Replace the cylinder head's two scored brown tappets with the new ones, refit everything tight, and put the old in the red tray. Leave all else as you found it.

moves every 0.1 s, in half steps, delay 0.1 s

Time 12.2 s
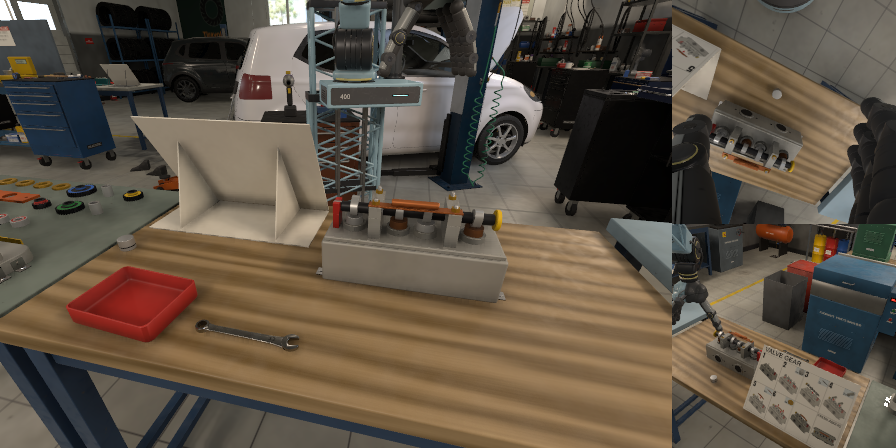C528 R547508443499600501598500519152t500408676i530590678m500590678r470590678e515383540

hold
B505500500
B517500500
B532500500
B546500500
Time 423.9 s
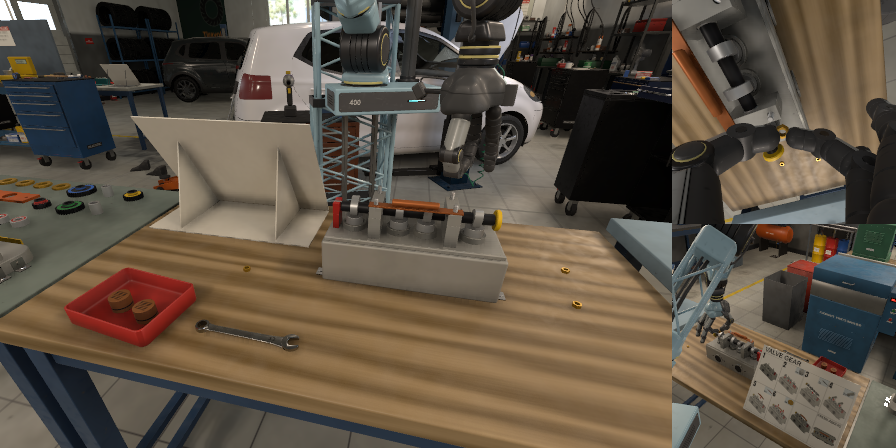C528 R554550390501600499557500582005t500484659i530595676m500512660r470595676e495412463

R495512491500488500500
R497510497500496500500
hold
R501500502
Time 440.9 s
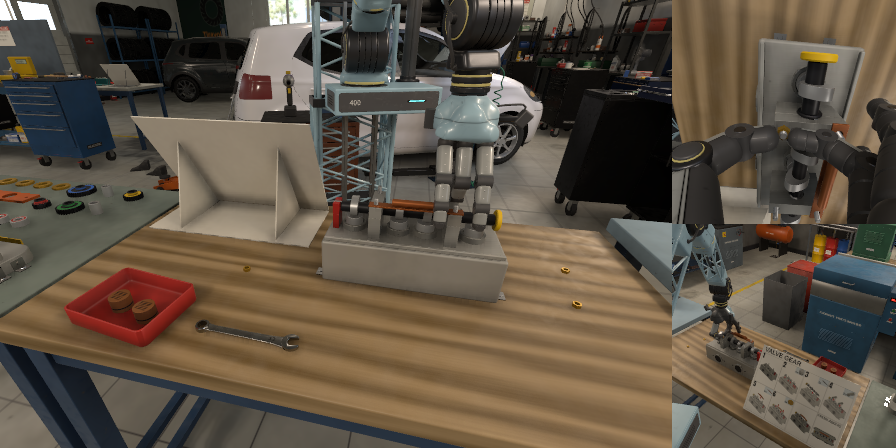C528 R553560388501600501489501401009t500482657i530595676m500515660r470595676e530406465

R500500500500406500500m500501500
R499498498500404500500
R499498498500404500500i500507497r500507497
R500500500498404501500i500516491r500517491
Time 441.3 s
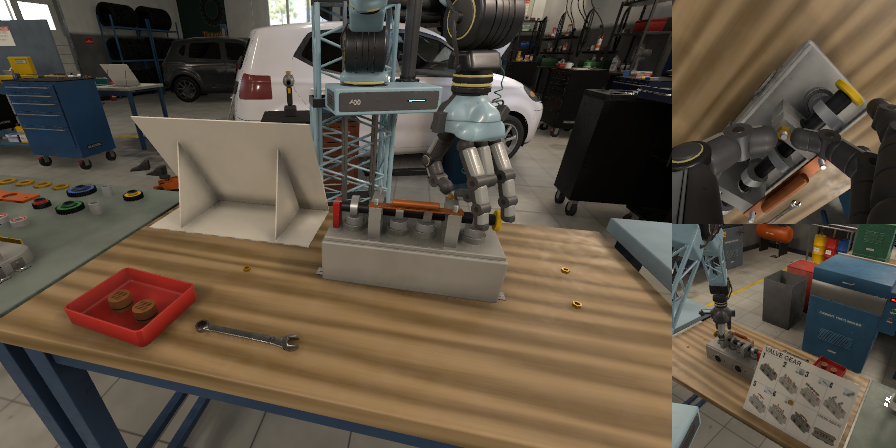C528 R553560388500600501545500411012t500481657i530595676m500517660r470595676e521408463

R500500500500406500500i500519489r500517490
R500500500500406500500i500516489r500516489
R500500500500406500500i500514490r500514489
R501500502498404501500i500509492r500511492
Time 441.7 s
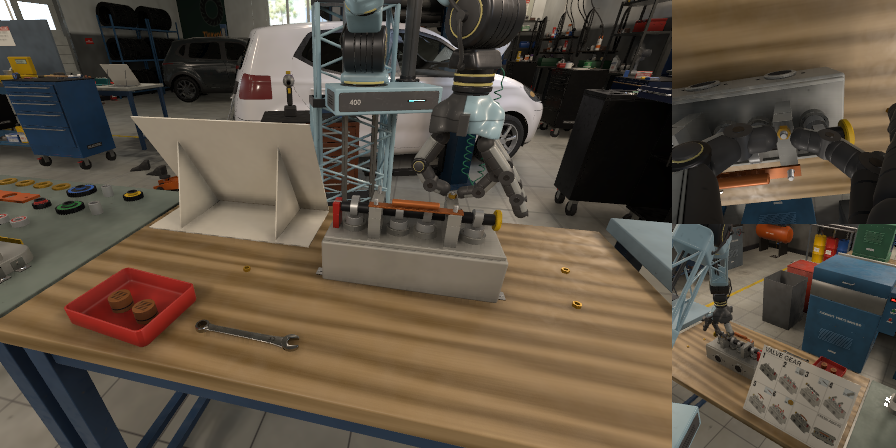C528 R553559388500600501595501468012t500481657i530614665m500517660r470613666e512410461

R501500502498404501500i500506495r500507494
R498500501500406500500e450522490
R497500500500406500500
R499500498500406500500i500501499r500501499
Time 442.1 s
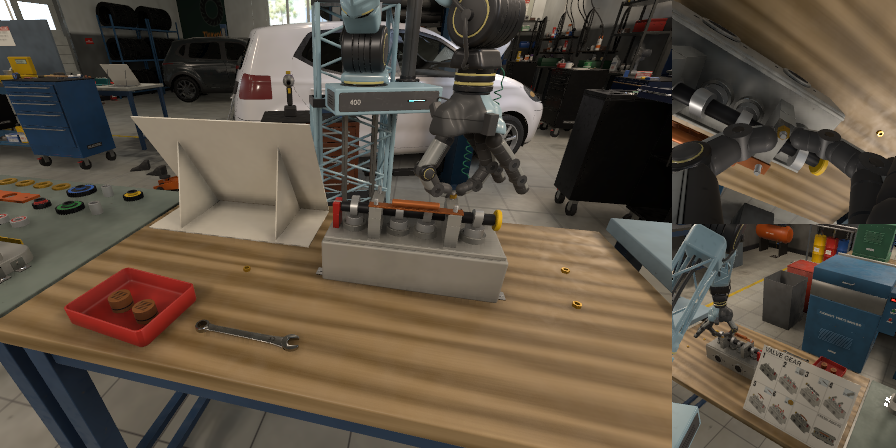C528 R553559388499600500594501535012t500481657i530624657m500517660r470623658e503413459

R502498499500406500500
R500500500500406500500
R499502498499412498500
R501502502500442500500
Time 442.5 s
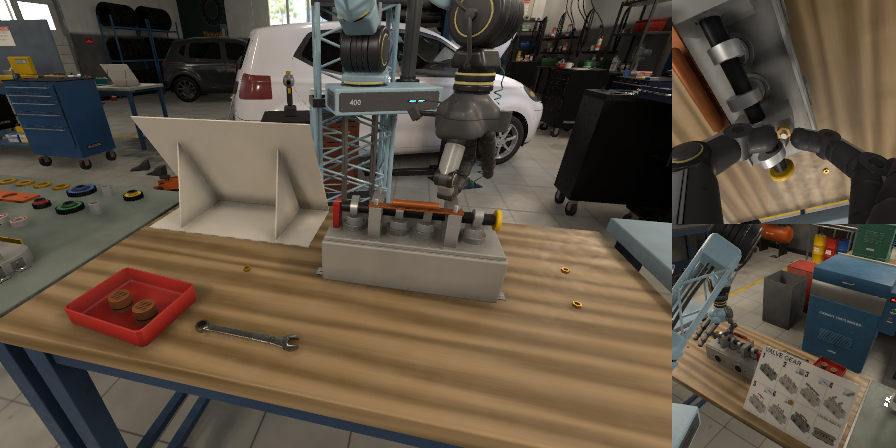C528 R553559388499600500550500586012t500481657i530625657m500517660r470624657e494418457

R501500502
hold
hold
Rt500501501m500499501
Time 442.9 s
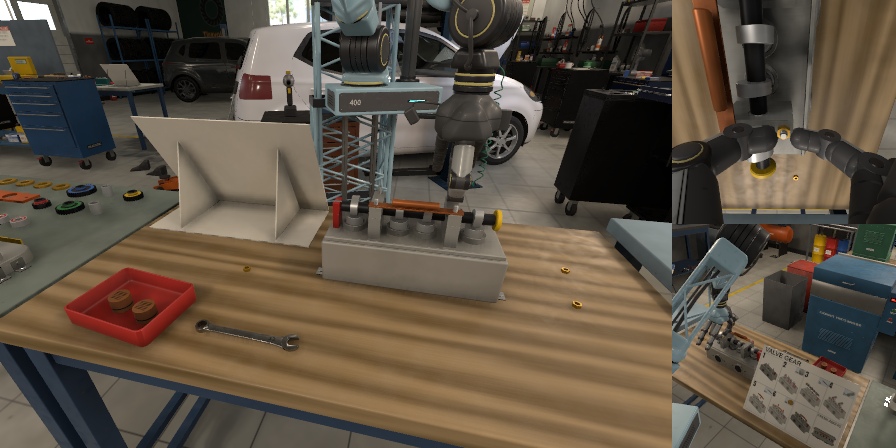C528 R553560388499600500527500596012t500481657i530625657m500517660r470624657e491420456

Rm500499500
R500500500499502498500t500503499i500498502m500495498r500498502
Rt500501500i500500501m500499500r500501500
R500500500500506500500m500499500
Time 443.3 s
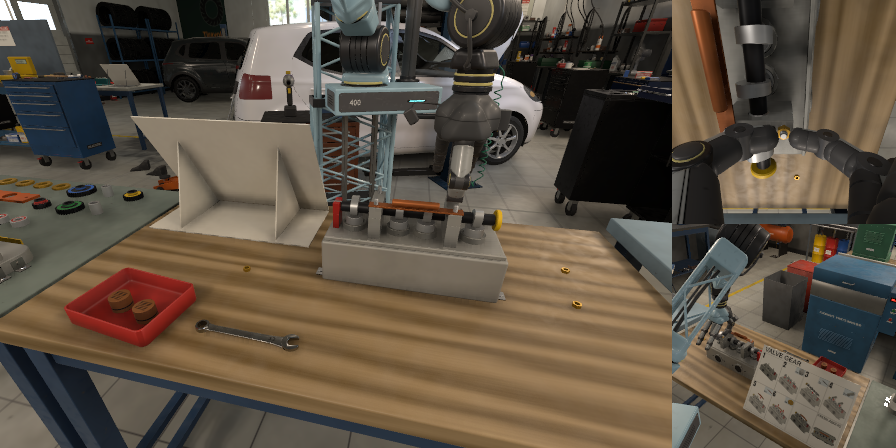C528 R553560388500600500528501596008t500483657i530624657m500514659r470624657e491420456

R500498500500516500500t500505498i500497503m500493497r500496503
R500500500500546500500t500509495i500494506m500486492r500493506e515490503
R500500500500576500500t500510494i500491507m500484491r500493506
R500500500501592502500t500507496i500492506m500489494r500492506
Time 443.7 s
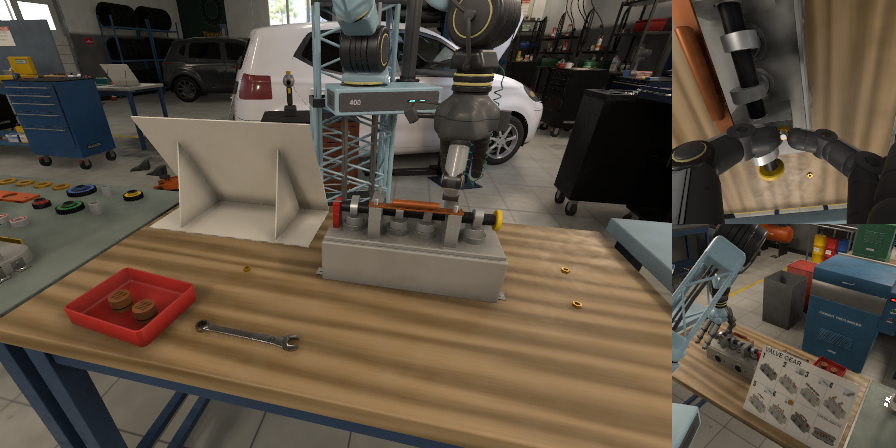C528 R553560388499600500548501588006t500484657i530620661m500513659r470620661e492419457

R500500500502596499500t500506497i500492506m500490495r500492506
R499500498502596499500i500492505r500492506
R499500498500596500500i500492505r500492505
R500500500501594502500t500505498i500492505m500491496r500492505
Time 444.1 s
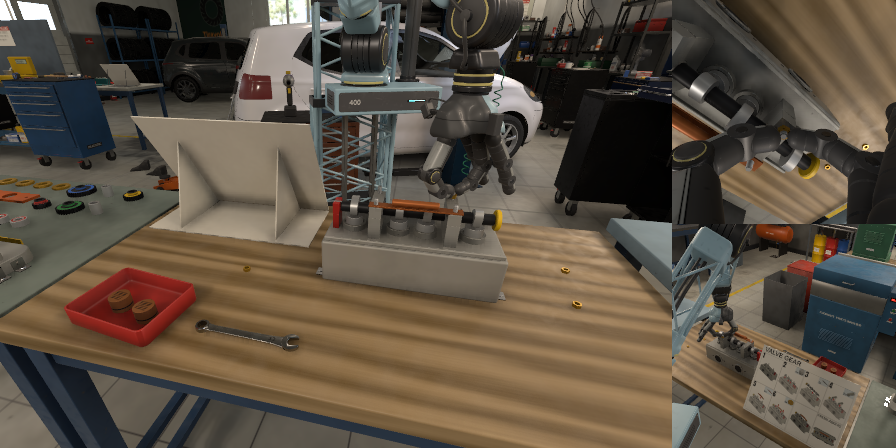C528 R553560388500600501593500537006t500484657i530609669m500514659r470611668e501414458

R500500500500594500500i500492505r500492505
R499500498502594499500i500492504m500492496r500492504e538486507
R497502500500596500500t500504497m500493496
R497502500500596500500t500504498i500496502m500493497r500496502
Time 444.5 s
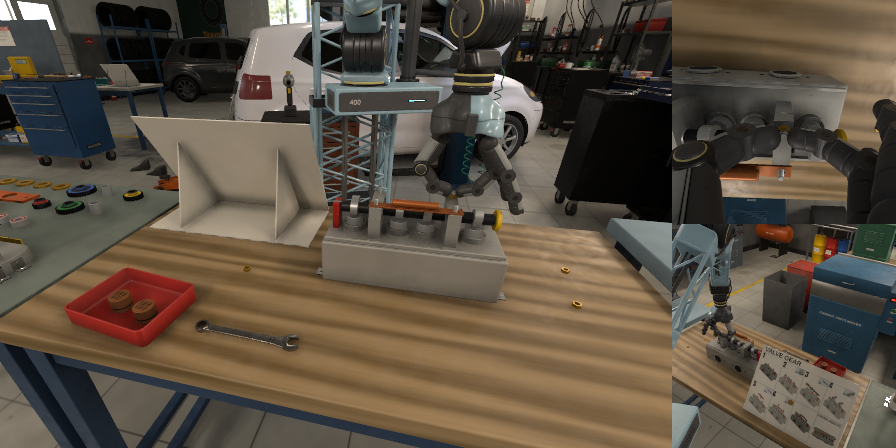C528 R553560388500600501596500471006t500485658i530599674m500514660r470600674e510411460

R498502501500596500500t500503498i500496502m500494497r500496502
R500502500502594499500r500496502
R500502500502594499500r500497501e536494506
R500502500500596500500
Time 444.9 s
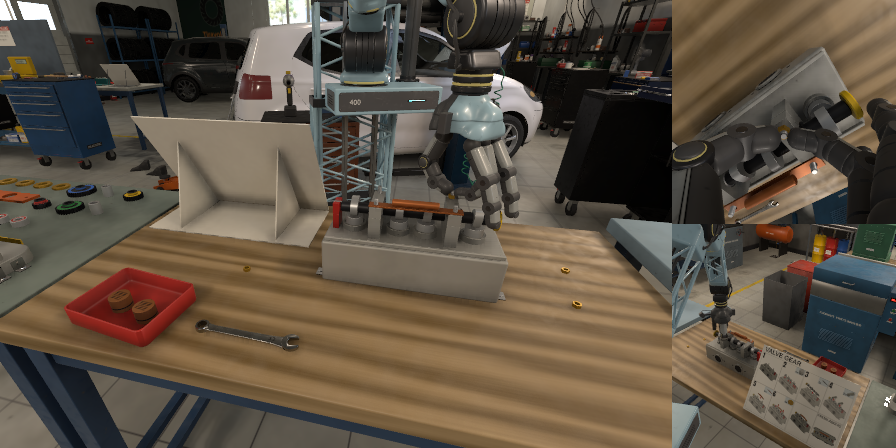C528 R553560388501600501555500417006t500484658i530595676m500513660r470596676e520408462

R498502501500596500500
R498502501500594500500
R500502500502588499500t500504498m500493497
R500500500500558500500
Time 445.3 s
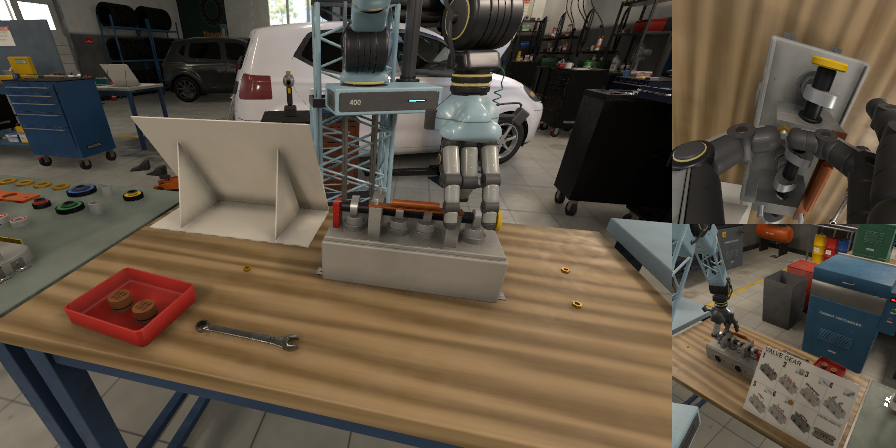C528 R552560388501600500490500400006t500484658i530595676m500513659r470595676e528406464

hold
hold
hold
Rt500502499m500497499
